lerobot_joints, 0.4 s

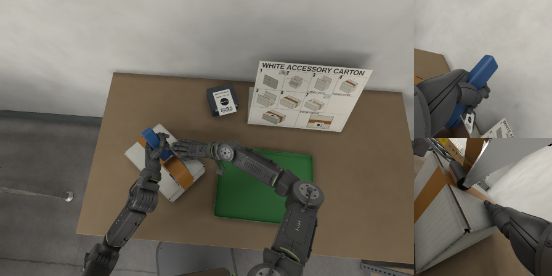R joints 47 44 -74 89 107 -29 -61, 511 -81 63, 16 31 -94, 28 90 35, 25, tips 47 87 63, 22 120 81, 4 129 86, -15 121 82, -33 104 70. L joints 17 13 -40 126 -19 -46 139, 507 -31 334, 50 -85 16, -86 -47 18, 0, tips 30 -57 83, 18 -40 97, 5 -24 69, -7 -21 70, -17 -27 71. Torso joints 740. Base. Camera 237 -105 1066, 32 -5 -95, -17 -99 0
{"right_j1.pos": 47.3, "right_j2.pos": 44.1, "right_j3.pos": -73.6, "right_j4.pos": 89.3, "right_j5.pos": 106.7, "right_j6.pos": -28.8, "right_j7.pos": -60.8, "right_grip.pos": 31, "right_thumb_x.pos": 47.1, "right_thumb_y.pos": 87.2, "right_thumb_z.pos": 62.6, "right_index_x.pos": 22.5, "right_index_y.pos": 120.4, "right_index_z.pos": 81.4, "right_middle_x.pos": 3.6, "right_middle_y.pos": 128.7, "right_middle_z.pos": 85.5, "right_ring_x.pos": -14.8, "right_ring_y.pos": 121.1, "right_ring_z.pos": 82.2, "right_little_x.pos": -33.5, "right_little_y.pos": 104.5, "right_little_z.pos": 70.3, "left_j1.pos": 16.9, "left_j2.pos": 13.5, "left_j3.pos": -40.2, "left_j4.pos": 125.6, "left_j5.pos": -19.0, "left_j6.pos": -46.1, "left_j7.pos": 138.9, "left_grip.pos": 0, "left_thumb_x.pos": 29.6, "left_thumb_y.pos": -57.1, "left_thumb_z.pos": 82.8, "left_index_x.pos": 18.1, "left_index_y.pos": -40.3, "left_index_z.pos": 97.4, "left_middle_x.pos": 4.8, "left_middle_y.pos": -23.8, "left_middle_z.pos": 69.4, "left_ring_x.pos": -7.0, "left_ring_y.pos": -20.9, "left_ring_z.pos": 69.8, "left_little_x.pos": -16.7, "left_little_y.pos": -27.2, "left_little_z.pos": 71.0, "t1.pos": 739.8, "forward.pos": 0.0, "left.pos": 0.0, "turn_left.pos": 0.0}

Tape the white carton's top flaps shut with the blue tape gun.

{"right_j1.pos": 48.5, "right_j2.pos": 43.6, "right_j3.pos": -75.5, "right_j4.pos": 88.6, "right_j5.pos": 104.5, "right_j6.pos": -29.3, "right_j7.pos": -58.5, "right_grip.pos": 13, "right_thumb_x.pos": 47.1, "right_thumb_y.pos": 87.3, "right_thumb_z.pos": 62.5, "right_index_x.pos": 22.6, "right_index_y.pos": 111.5, "right_index_z.pos": 90.1, "right_middle_x.pos": 3.8, "right_middle_y.pos": 116.9, "right_middle_z.pos": 96.4, "right_ring_x.pos": -14.0, "right_ring_y.pos": 120.1, "right_ring_z.pos": 83.4, "right_little_x.pos": -33.4, "right_little_y.pos": 104.0, "right_little_z.pos": 71.1, "left_j1.pos": 20.2, "left_j2.pos": 16.6, "left_j3.pos": -35.1, "left_j4.pos": 119.7, "left_j5.pos": -11.8, "left_j6.pos": -43.7, "left_j7.pos": 141.4, "left_grip.pos": 0, "left_thumb_x.pos": 29.2, "left_thumb_y.pos": -76.4, "left_thumb_z.pos": 55.7, "left_index_x.pos": 16.5, "left_index_y.pos": -32.1, "left_index_z.pos": 93.5, "left_middle_x.pos": 4.8, "left_middle_y.pos": -24.6, "left_middle_z.pos": 64.9, "left_ring_x.pos": -7.6, "left_ring_y.pos": -22.3, "left_ring_z.pos": 63.5, "left_little_x.pos": -13.8, "left_little_y.pos": -24.1, "left_little_z.pos": 64.2, "t1.pos": 739.4, "forward.pos": 0.0, "left.pos": -0.1, "turn_left.pos": 0.0}
